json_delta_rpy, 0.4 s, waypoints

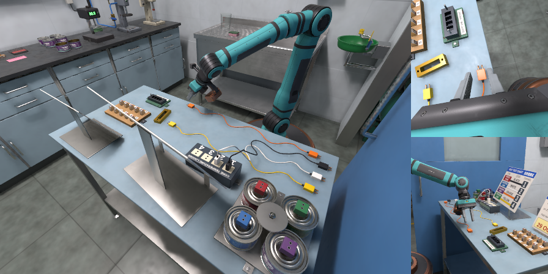R 565 -245 72, 16 -53 -83, -96 -27 -1, 35. Base. Camera 1059 501 584, -45 -59 -67, -78 63 -2

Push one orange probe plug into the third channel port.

{"arm": {"position": {"x": 0.1, "y": -0.1, "z": -55.9}, "rotation": {"roll": 0.4, "pitch": 0.6, "yaw": -0.5}}, "base": {"forward": 0.1, "left": 0.0, "turn_left": 0.0}}
